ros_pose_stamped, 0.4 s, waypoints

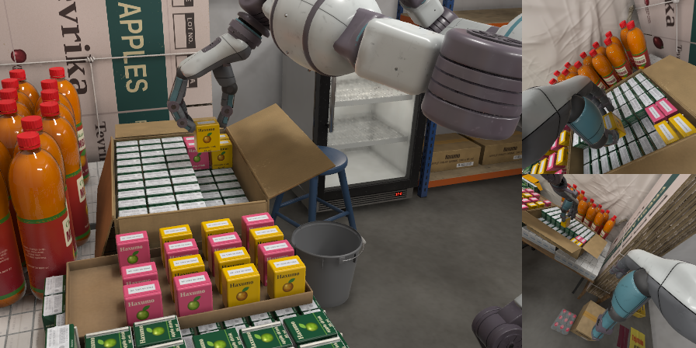R 452 -559 427, 0 0 -100, 100 0 0, 119, tips 21 -14 152, 30 130 154, 6 130 155. L 835 -218 287, 3 0 -100, -100 0 -3, 42, tips 21 -23 153, 33 -86 154, 9 -86 154. Base. Camera 992 775 622, -24 -88 -41, -96 26 0
right_pose: {position: {x: 0.4517, y: -0.5593, z: 0.4274}, orientation: {x: 0.707, y: 0.707, z: 0.000, w: 0.000}}
right_gripper: {position: 0.1190}
right_thumb: {thumb_x: 0.0213, thumb_y: -0.0136, thumb_z: 0.1519}
right_index: {index_x: 0.0299, index_y: 0.1296, index_z: 0.1536}
right_middle: {middle_x: 0.0058, middle_y: 0.1303, middle_z: 0.1545}
left_pose: {position: {x: 0.8346, y: -0.2180, z: 0.2873}, orientation: {x: -0.707, y: 0.707, z: -0.010, w: 0.010}}
left_gripper: {position: 0.0420}
left_thumb: {thumb_x: 0.0212, thumb_y: -0.0235, thumb_z: 0.1531}
left_index: {index_x: 0.0335, index_y: -0.0860, index_z: 0.1543}
left_middle: {middle_x: 0.0091, middle_y: -0.0857, middle_z: 0.1543}
base: {forward: 0.0000, left: 0.0000, turn_left: 0.000}

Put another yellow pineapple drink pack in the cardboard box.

right_pose: {position: {x: 0.4515, y: -0.5593, z: 0.4271}, orientation: {x: 0.707, y: 0.707, z: 0.000, w: 0.000}}
right_thumb: {thumb_x: 0.0212, thumb_y: -0.0135, thumb_z: 0.1519}
left_pose: {position: {x: 0.8108, y: -0.2816, z: 0.2757}, orientation: {x: -0.704, y: 0.710, z: -0.014, w: 0.012}}
left_gripper: {position: 0.0272}
left_thumb: {thumb_x: 0.0222, thumb_y: -0.0331, thumb_z: 0.1515}
left_index: {index_x: 0.0331, index_y: -0.0822, index_z: 0.1539}
left_middle: {middle_x: 0.0087, middle_y: -0.0816, middle_z: 0.1528}
base: {forward: -0.0001, left: 0.0000, turn_left: 0.000}
